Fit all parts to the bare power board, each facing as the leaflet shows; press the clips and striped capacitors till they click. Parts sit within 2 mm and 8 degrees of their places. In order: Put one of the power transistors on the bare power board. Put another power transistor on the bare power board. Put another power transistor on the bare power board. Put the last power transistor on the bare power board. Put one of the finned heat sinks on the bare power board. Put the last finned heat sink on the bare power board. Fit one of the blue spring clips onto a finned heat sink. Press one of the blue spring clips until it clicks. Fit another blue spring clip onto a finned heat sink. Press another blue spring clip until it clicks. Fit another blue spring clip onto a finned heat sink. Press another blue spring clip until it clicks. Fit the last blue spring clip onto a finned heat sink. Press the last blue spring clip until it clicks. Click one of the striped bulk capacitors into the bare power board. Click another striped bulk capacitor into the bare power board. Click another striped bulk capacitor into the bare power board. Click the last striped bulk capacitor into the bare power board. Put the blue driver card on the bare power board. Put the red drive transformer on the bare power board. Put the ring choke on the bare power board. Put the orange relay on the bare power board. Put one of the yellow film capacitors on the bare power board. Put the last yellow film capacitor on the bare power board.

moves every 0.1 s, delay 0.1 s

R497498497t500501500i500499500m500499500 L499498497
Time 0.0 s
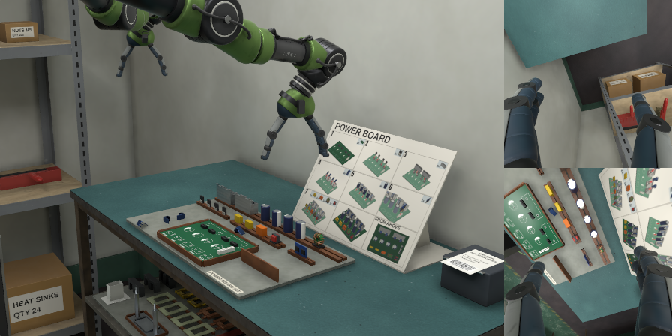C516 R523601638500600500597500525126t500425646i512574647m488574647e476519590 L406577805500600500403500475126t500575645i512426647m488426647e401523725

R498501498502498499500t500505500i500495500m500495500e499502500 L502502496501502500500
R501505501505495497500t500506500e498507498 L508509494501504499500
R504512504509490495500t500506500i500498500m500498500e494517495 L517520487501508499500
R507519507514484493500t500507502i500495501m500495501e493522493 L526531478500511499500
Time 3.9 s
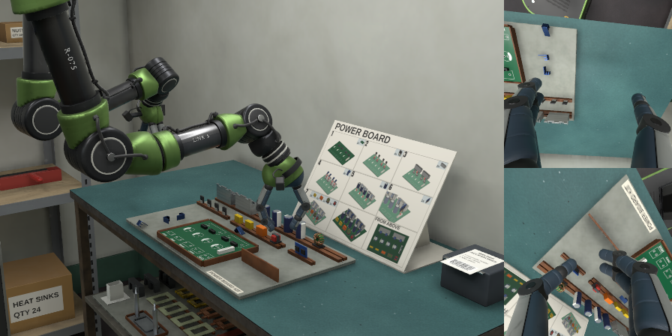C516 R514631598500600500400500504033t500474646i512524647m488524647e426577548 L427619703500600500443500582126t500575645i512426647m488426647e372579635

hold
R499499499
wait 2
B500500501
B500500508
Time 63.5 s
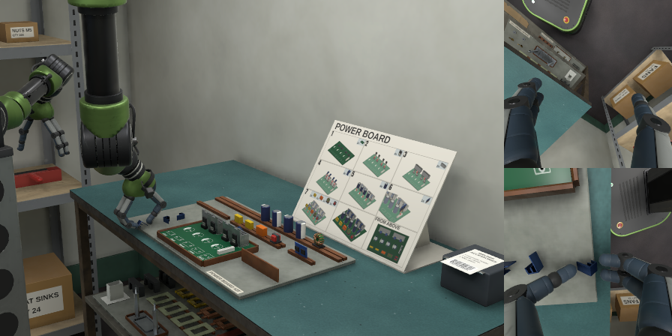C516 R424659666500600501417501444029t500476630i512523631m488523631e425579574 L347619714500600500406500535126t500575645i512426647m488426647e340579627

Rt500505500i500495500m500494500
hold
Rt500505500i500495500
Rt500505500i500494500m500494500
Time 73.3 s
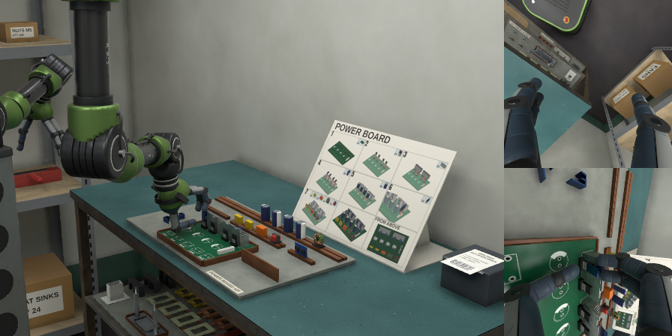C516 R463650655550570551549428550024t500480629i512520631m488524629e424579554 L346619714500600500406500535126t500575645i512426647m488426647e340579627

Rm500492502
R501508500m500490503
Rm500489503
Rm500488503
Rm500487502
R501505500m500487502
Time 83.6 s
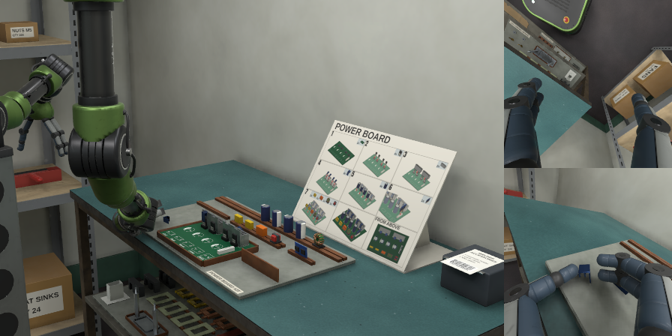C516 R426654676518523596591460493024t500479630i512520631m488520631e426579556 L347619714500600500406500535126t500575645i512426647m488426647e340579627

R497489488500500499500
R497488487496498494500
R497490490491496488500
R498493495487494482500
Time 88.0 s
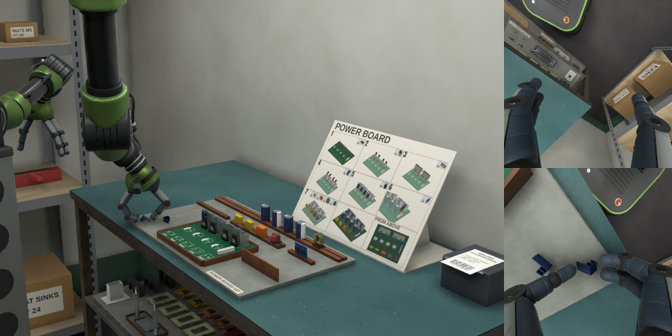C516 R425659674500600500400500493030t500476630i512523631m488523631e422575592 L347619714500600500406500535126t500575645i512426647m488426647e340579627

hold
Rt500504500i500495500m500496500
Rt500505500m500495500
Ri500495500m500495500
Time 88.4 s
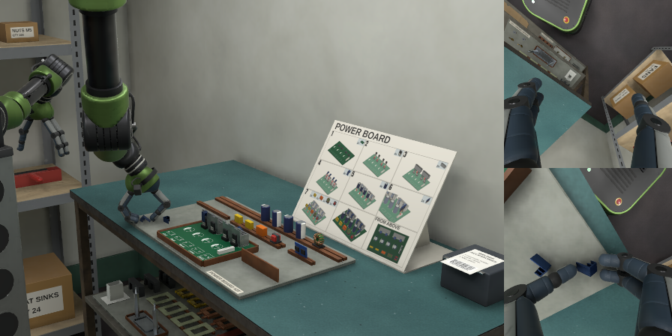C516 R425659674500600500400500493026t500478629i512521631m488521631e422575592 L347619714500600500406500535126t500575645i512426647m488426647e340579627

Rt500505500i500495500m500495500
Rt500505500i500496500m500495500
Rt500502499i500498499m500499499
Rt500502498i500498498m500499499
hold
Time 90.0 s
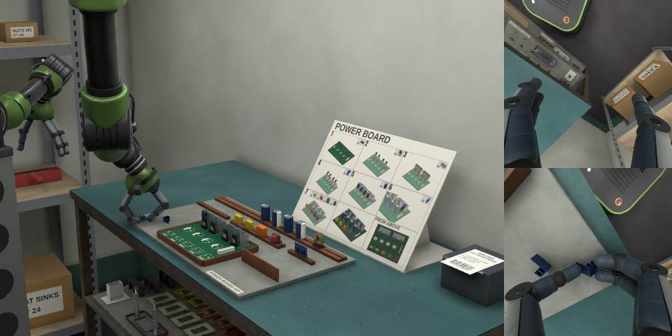C516 R425659674500600500400500493016t500483629i512516631m488516630e422575592 L347619714500600500406500535126t500575645i512426647m488426647e340579627

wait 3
R500494499
R500488498500502500500
R503482497501507498500
R506481495503514497500
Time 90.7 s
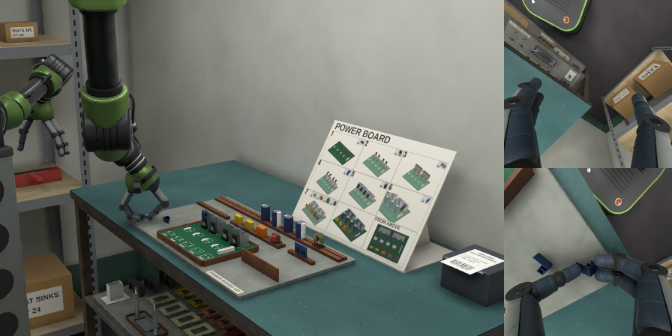C516 R425657674500600500400500494016t500483629i512516631m488516630e422576592 L347619715500600500406500535126t500575645i512426647m488426647e340579627

R512481492505522494500
R518482488507530493500
R523483486509536492500
R526484484511539492500
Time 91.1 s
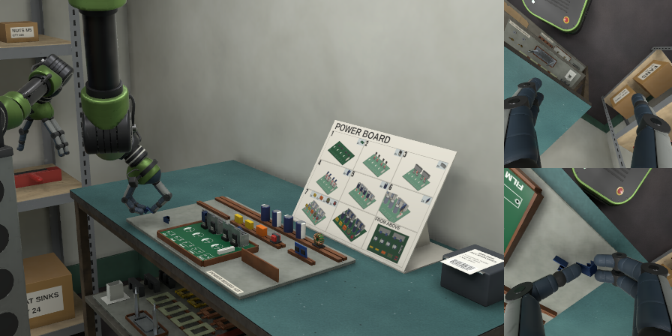C516 R429652672507600505402506518016t500483629i512516631m488516630e422576590 L347619714500600500406500535126t500575645i512426647m488426647e340579627

R527487483513541492500
R527489483514541493500
R527490483516542494500
R526491483517541494500
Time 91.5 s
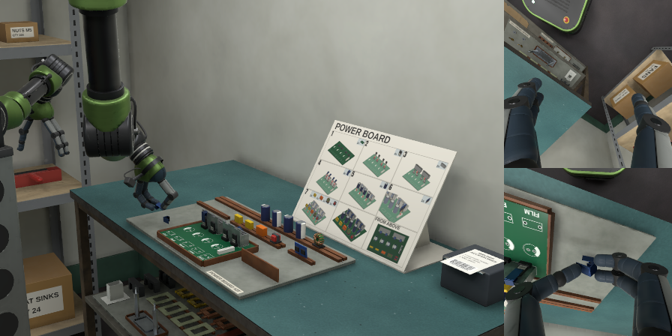C516 R438647667519597514420507559016t500483629i512516631m488515630e424577586 L347619714500600500406500535126t500575645i512426647m488426647e340579627

R526491483518541495500
R526491484519540496500
R526492483521540497500
R526492484522539498500
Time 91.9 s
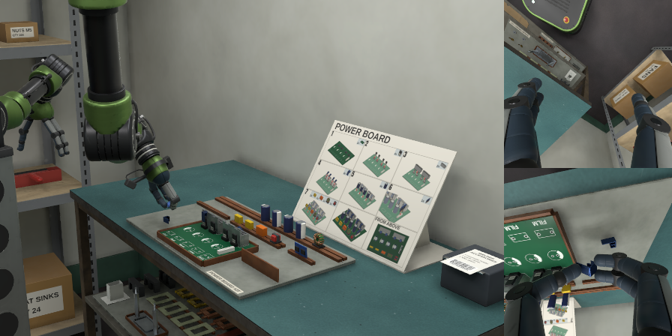C516 R446645663531592522453495588016t500483629i512516631m488515630e425578582 L347619714500600500406500535126t500575645i512426647m488426647e340579627

R525492483523538499500
R525491484525537500500
R526491483526536500500t500504497m500500501
R526491483527536501500
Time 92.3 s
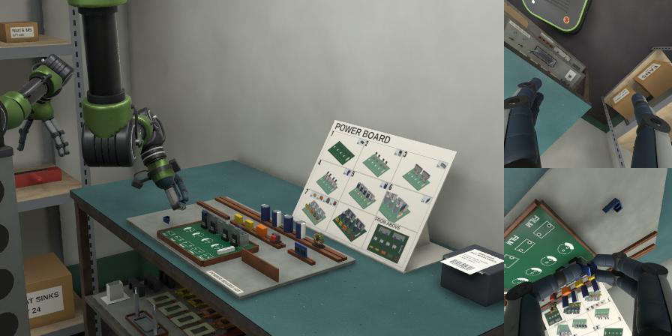C516 R454642658543585529492471596016t500483629i512516631m488515630e427579574 L347619714500600500406500535126t500575645i512426647m488426647e340579627

R527492483529535502500
R528493483530534503500
R528494482531532503500t500503499m500498499
R528495482530530504500
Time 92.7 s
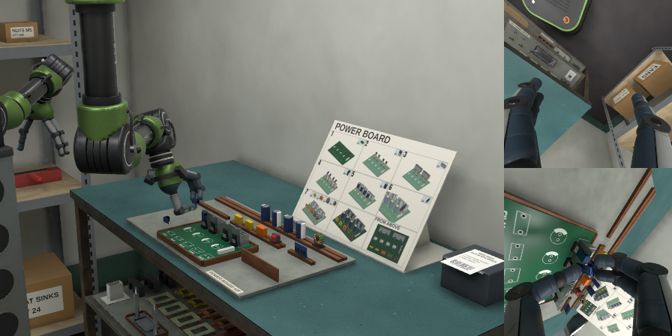C516 R463640653554576536527444579016t500483629i512516631m488516631e426579563 L347619714500600500406500535126t500575645i512426647m488426647e340579627

R527497483528526504500
R524501485525522503500
R518506489520517502500
R511511492515512502500
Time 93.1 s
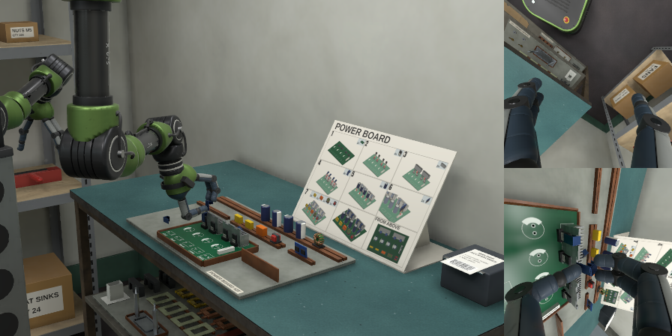C516 R472639649562567541548427548016t500483629i512516631m488516631e423579553 L347619714500600500406500535126t500575645i512426647m488426647e340579627

R505515495509507501500
R502516497
R500512499502501500500
hold
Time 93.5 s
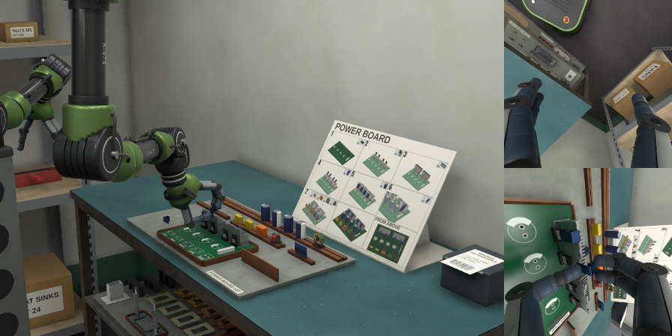C516 R474644647564564542552423536016t500483629i512516631m488516631e422578549 L347619714500600500406500535126t500575645i512426647m488426647e340579627

hold
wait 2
R499500499
R499502499502500498500
R498504498504501495500
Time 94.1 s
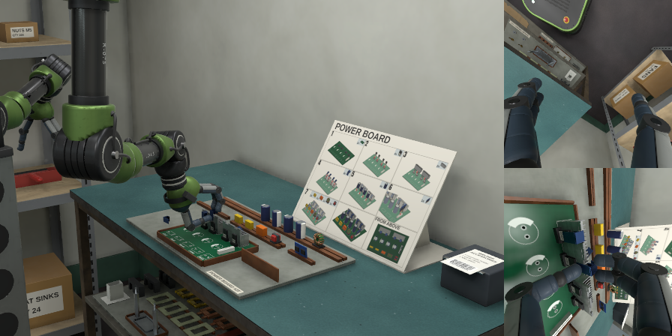C516 R474645647564564543552423536016t500483629i512516631m488516631e422578550 L347619714500600500406500535126t500575645i512426647m488426647e340579627

R498505498
R498505498503500497500
R499504499
R500504499
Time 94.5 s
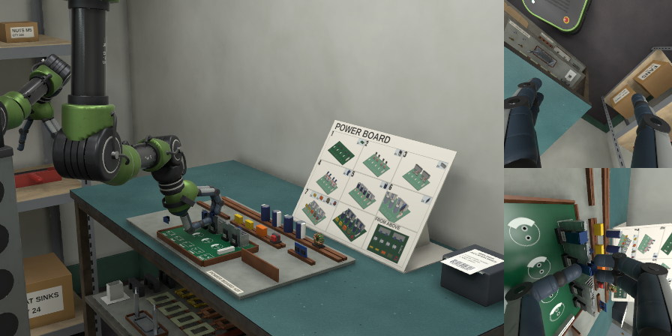C516 R474646647567560544549420533016t500483629i512516631m488516631e422578548 L347619714500600500406500535126t500575645i512426647m488426647e340579627

R500505499
R500505499
hold
hold
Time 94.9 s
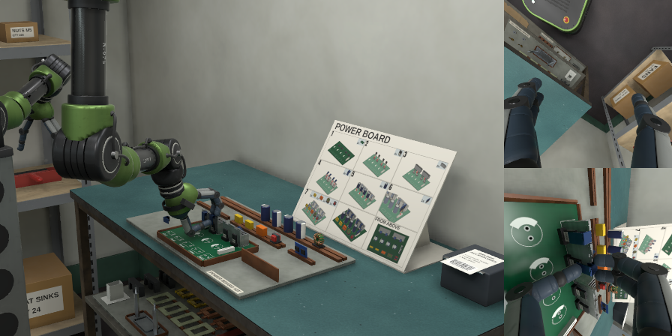C516 R474648647567559545549419533016t500483629i512516631m488516631e422578548 L347619714500600500406500535126t500575645i512426647m488426647e340579627

R500499499
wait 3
R499500499
hold
Ri500497498
R500499499t500501499i500499499m500499499
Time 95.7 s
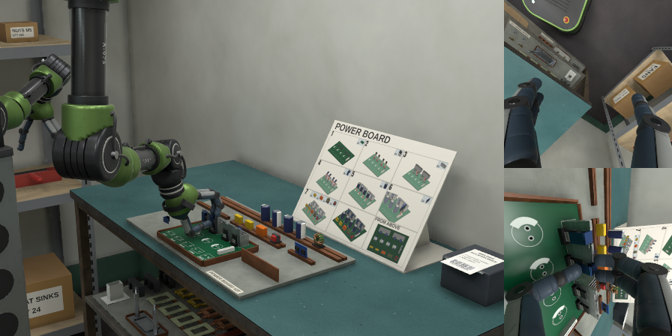C516 R474648647567559545549419533016t500483629i512516631m488516631e422578548 L347619714500600500406500535126t500575645i512426647m488426647e340579627

R501498499t500499500i500501500m500501500
Rt500498500i500502500m500502500
Rt500497500i500503500m500503500
hold
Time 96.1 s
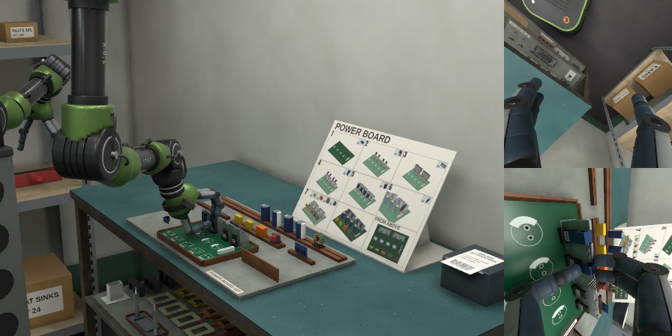C516 R474648647567559545549419533017t500482629i512517631m488517631e422578548 L347619714500600500406500535126t500575645i512426647m488426647e340579627

Rt500499500i500502500
hold
hold
R497497498500501501500
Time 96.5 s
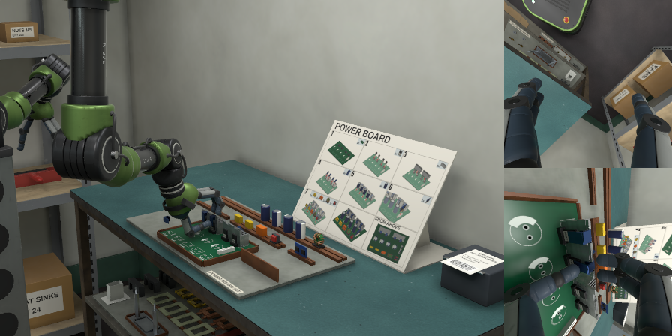C516 R474647647567559545549419533022t500480629i512519631m488519630e422578548 L347619714500600500406500535126t500575645i512426647m488426647e340579627

R494494496499503502500
R493494494498506505500
R494495494496509507500
R496497494496510508500
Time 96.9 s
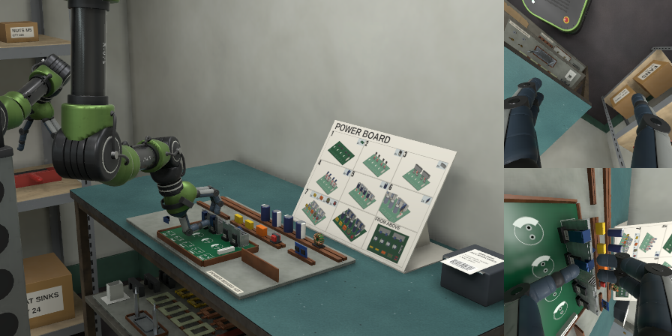C516 R473646646567561543552421532022t500480629i512519631m488519630e422578548 L347619714500600500406500535126t500575645i512426647m488426647e340579627

R498499494495510508500
R499501493496509507500
R500501494497507506500
R500500495498505504500
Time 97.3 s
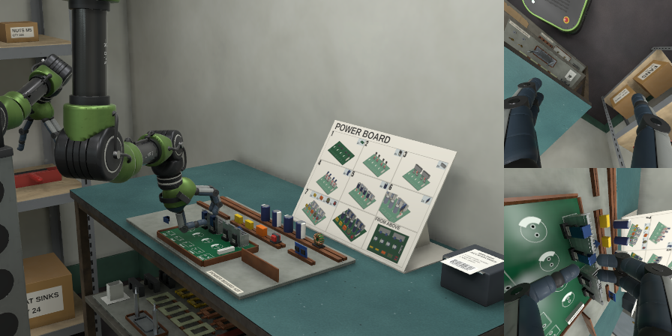C516 R472646644565568533561427530022t500480629i512520631m488519630e422578550 L347619714500600500406500535126t500575645i512426647m488426647e340579627

hold
hold
R499500499
hold
